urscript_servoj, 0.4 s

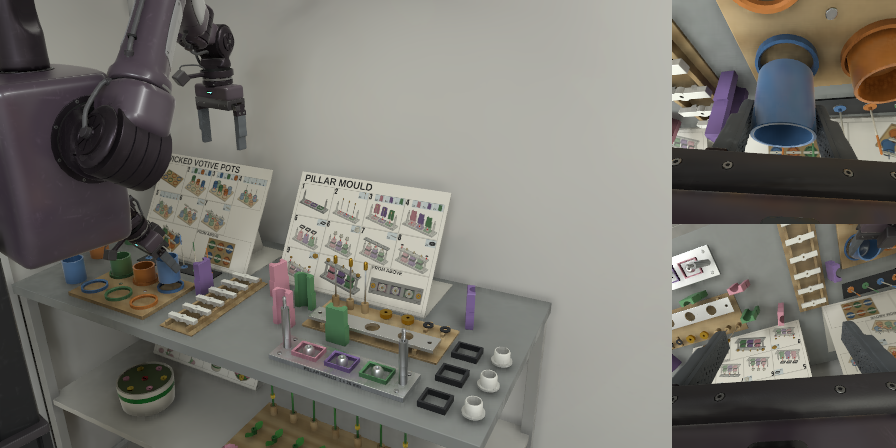R joints 148 -13 -135 84 -29 61 -161, 472 85 421, 0 0 -100, 0 100 0, 110. L joints 69 77 -117 119 -13 -37 101, 421 295 79, 53 -3 -85, 6 100 0, 56. Torso joints 873. Base. Camera -325 -970 729, 69 63 -37, 67 -75 -3
servoj([2.5891, -0.2300, -2.3624, 1.4724, -0.4982, 1.0638, -2.8079]) # right
rq_move(0) # right
servoj([1.2042, 1.3509, -2.0466, 2.0844, -0.2224, -0.6506, 1.7577]) # left
rq_move(126) # left
set_torso([0.873])
set_base([0.000, 0.000, 0.0000])

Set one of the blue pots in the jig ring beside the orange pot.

servoj([1.2166, 1.3443, -2.0668, 2.0798, -0.2121, -0.6501, 1.7580]) # left
rq_move(148) # left
